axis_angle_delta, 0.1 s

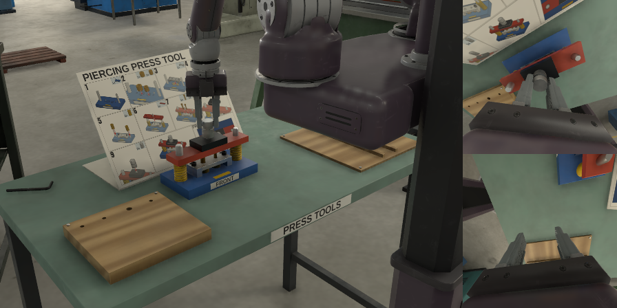R 324 -153 129, 0 1 -100, 100 -4 0, 60. L 465 38 126, 0 0 -100, -63 -78 0, 29. Base. Camera -466 813 594, 67 -61 -42, -68 -73 -2

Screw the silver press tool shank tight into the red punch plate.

right rotation: -1.00 -0.01 0.02 0.1
left position: 0.0 0.0 0.0; rotation: 0.00 -0.01 -1.00 26.6; gripper: 0.0
base: 0.0 0.0 0.0
